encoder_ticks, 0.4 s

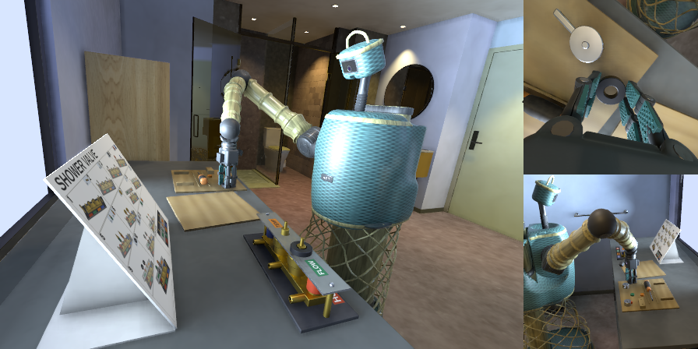R joints 150 51 26 134 -71 -61 58, 521 -277 33, 0 0 -100, 0 100 0, 43. Torso joints 495. Base. Camera 1075 663 364, -60 -76 -25, -80 60 9
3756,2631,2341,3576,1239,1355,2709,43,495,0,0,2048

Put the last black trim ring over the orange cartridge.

3728,2548,2423,3550,1308,1365,2754,40,495,0,0,2048
